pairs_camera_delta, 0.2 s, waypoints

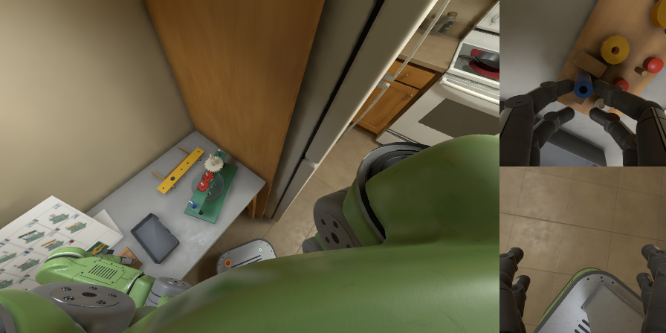R 313 692 865, 37 69 62, -49 71 -50, 126, tips 18 -74 147, 18 74 147, -18 74 147, -18 -74 147. L -499 393 664, 0 50 87, -99 -12 7, 18, tips 18 17 146, 18 -17 147, -18 -17 146, -18 16 147. Base. Head -20 60. Camera 1661, 0 -50 -87

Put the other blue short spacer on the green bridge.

R: position x=+0 y=+0 z=+0 rotation rx=+0.5 ry=-0.1 rz=+0.2 index index_x=+0 index_y=+0 index_z=+0 middle middle_x=+0 middle_y=+0 middle_z=+0 ring ring_x=+0 ring_y=+0 ring_z=+0 | L: position x=+0 y=+0 z=-1 rotation rx=+0.1 ry=+0.0 rz=-0.6 grip=-5 thumb thumb_x=+0 thumb_y=-2 thumb_z=+0 index index_x=+0 index_y=+3 index_z=+0 middle middle_x=+0 middle_y=+4 middle_z=+0 ring ring_x=+0 ring_y=-5 ring_z=+0 | base forward=+0 left=+0 turn_left=+0.0
